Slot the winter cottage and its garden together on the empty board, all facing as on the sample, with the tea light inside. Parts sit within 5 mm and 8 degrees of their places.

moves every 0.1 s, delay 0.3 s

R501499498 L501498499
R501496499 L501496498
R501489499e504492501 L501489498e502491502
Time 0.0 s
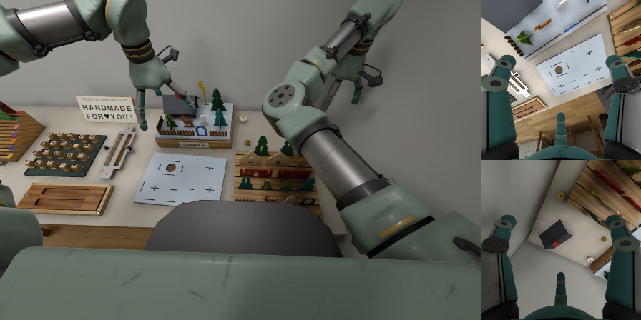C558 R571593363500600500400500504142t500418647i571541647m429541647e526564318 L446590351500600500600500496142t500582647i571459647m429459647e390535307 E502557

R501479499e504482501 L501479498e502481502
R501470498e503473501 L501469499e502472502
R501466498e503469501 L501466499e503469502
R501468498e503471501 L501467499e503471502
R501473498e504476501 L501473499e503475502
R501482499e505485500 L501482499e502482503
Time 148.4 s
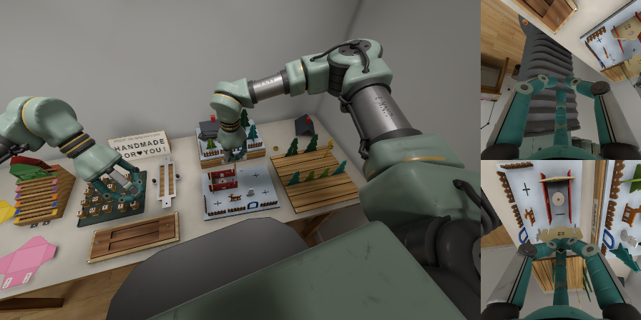C552 R494628349503600500539498592000t500493645i506502646m492505647e559545342 L432607304548583472513525596014t500515647i513493646m487493647e369565259 E480552

hold
hold
hold
hold
hold
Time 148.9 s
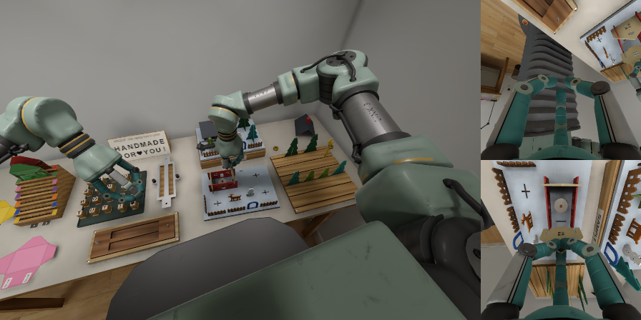C552 R492635348503600500534499594000t500493645i506502646m492505647e556550342 L431607304548583472513525596014t500515647i513493646m487493647e369565259 E480552

hold
R502499499
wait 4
R501499499500503499500
R501500499500505498500
R501501499500505498500
R501502499
R501503499
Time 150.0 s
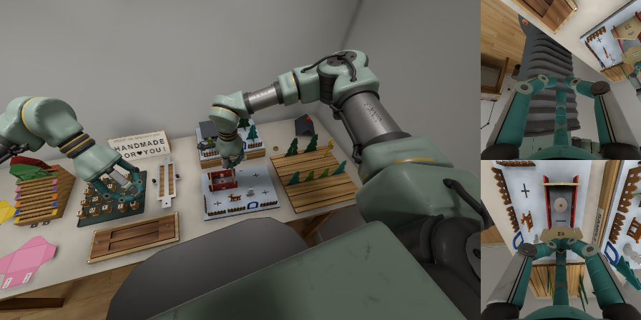C552 R493635348503600500535498594000t500493645i506502646m492505647e556550342 L431607304548583472513525596014t500515647i513493646m487493647e369565259 E480552

R501504499
R501506499
R501506499
R501507499
R501506499
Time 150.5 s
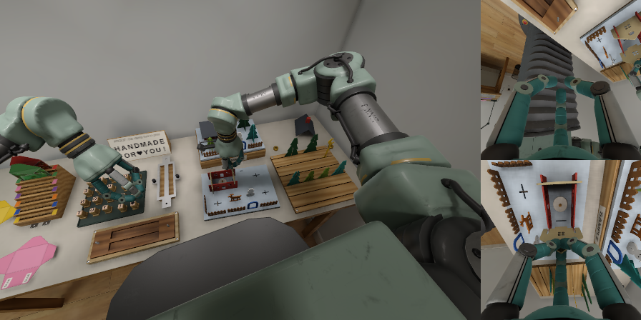C552 R493636348505600500538498592000t500493645i506502646m492505647e555550342 L431607304548583472513525596014t500515647i513493646m487493647e369565259 E480552

R501506499
R501506499
R501506499
R501507499
R501506499
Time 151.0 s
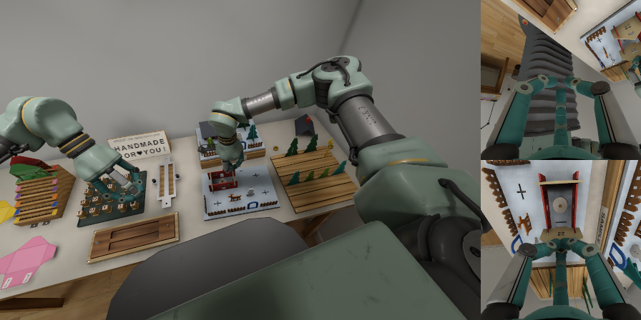C552 R493639348505600500538498592000t500493645i506502646m492505647e555552342 L431607304548583472513525596014t500515647i513493647m487493647e369565259 E480552

R501506499
R500506499
R500506499
R501507499
R501506499
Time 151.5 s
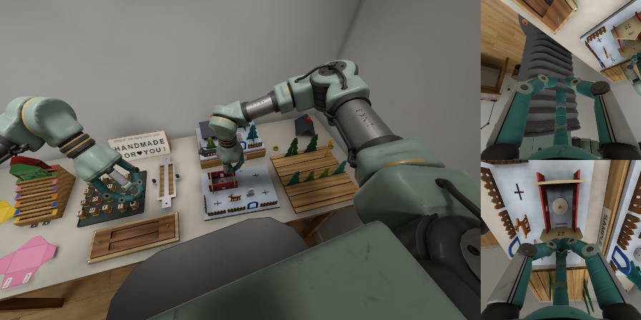C552 R493642348505600500538498592000t500493645i506502646m492505647e554554342 L431607304548583472513525596014t500515647i513493646m487493647e369565259 E480552

R501507499
R501506499
R501506499
R501506499
R501506499
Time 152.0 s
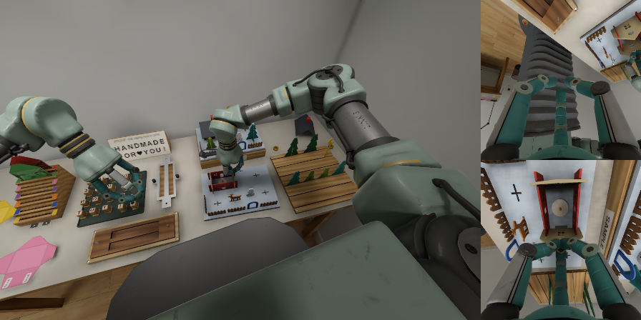C552 R493645348505600500538498592000t500493645i506502646m492505647e554557342 L431607304548583472513525596014t500515647i513493646m487493647e369565259 E480552

R501505499
hold
hold
hold
R501500499t500517489i478489483m524485481
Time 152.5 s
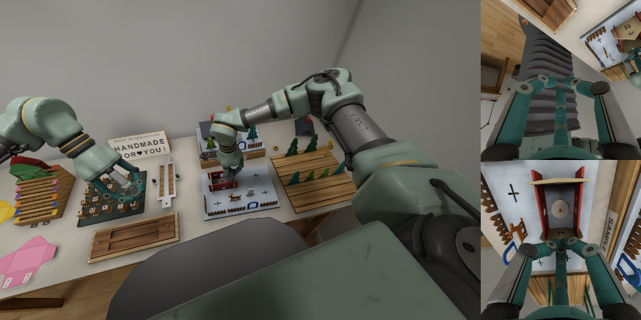C552 R493649348505600500538498592000t500493645i506502646m492505647e553559342 L431607304548583472513525596014t500515647i513493646m487493647e369565259 E480552

Rt500507496i491495494m510494494
Rt500499500i501500500m499500500
R501500499t500498500i502501500m499501500
Rt500497500i502502500m498501500
R501499499t500496500i503502500m497501500
R501491499500501500500t500489500i510507500m491505499
R503482499500502500500t500491500
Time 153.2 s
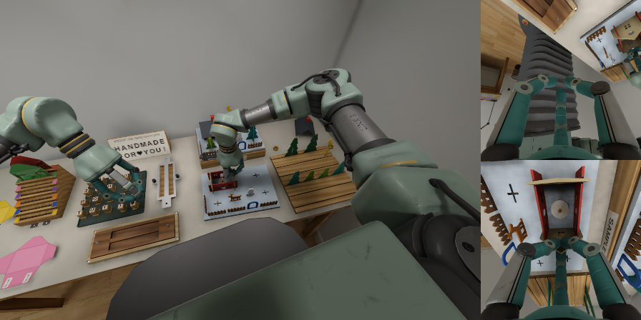C552 R493649348505600500538498592004t500490646i508503646m490506648e553559342 L431607304548583472513525596014t500515647i513493647m487493647e369565259 E480552

R512474500500506500500m495503500
R524471501500510500500t500498501i503503501m498501500
R542472503500517500500
R558475504500522500500
R570479506500528499500
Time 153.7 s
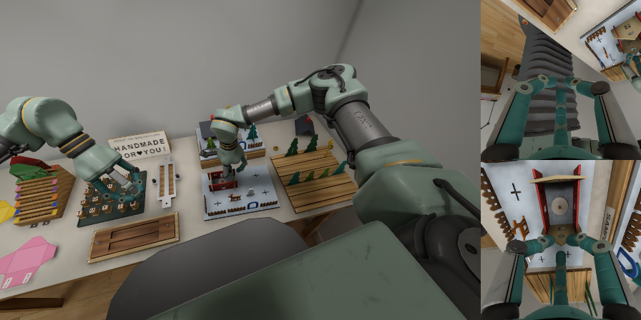C553 R495644348505600500541498591024t500480646i517509646m482511647e555556342 L432607304548583472513525596014t500515647i513493646m487493647e369565259 E480552

R576484506500531499500
R579488506500533499500
R580491506500534499500
R579494506500535499500
R579496506499536499500
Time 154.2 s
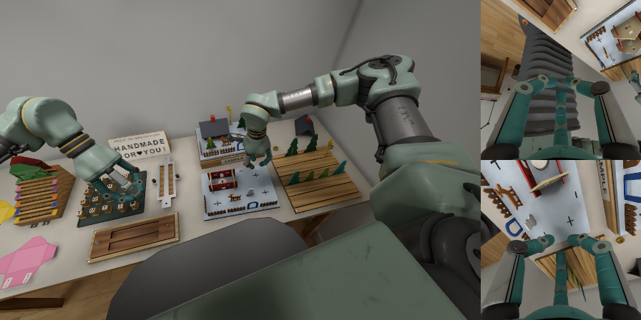C553 R519635350505600498570497571025t500480647i518510647m482511647e577550338 L431607304548583472513525596014t500515647i513493646m487493647e369565259 E480552

R579499506499536499500
R579500506499535499500
R579503506499534499500
R579505506499533499500
R576509505499530499500
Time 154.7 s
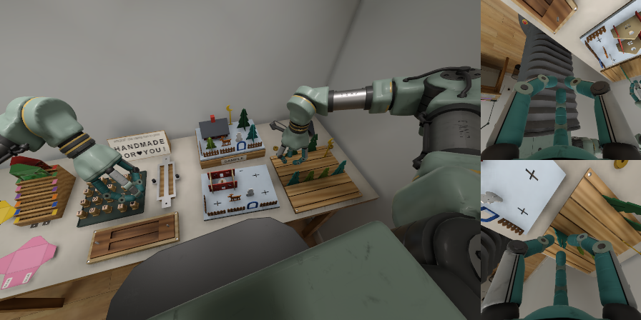C552 R551633353504600495596497528025t500480647i518510647m482511647e604550324 L431607304548583472513525596014t500515647i513493646m487493647e369565259 E480552

R570512505499527499500
R557516504500521499500
R542518503500516499500
R524519501500510499500
R511517500
